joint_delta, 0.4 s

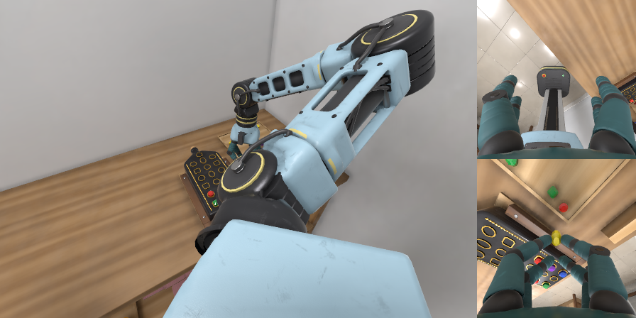R joints 54 139 -86 118 -67 63 -22, 155 -544 97, 1 13 -99, -99 11 0, 12, tips 19 -14 131, 19 14 131, -19 11 130, -19 -11 130. L joints 127 3 -99 68 -54 98 -26, 445 -37 347, 0 0 -100, 0 -100 0, 112, tips 19 66 131, 19 -66 131, -19 -66 131, -19 66 131. Torso joints 600. Base. Head -77 44. Camera 70 -82 564, 15 -70 -70, -98 -22 0

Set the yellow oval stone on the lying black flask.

R497468560667414524353488t500502499i500496499m500500500r500500500 L500500500501500499500500 B500500500 E501500
